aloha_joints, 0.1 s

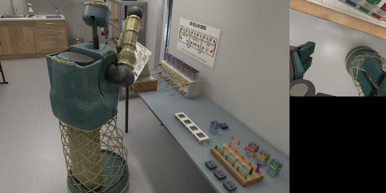R joints 139 -15 41 102 -26 -40 97, 588 227 153, 0 1 -100, -58 -81 0, 100. Torso joints 628. Base. Camera -1030 -1083 957, 75 47 -46, 55 -83 5
[2.421, -0.265, 0.721, 1.785, -0.451, -0.695, 1.689, 0.89, 0.628, 0.000, 0.000, 0.000]

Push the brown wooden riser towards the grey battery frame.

[2.360, -0.277, 0.701, 1.781, -0.515, -0.654, 1.740, 0.89, 0.628, 0.000, 0.000, 0.000]
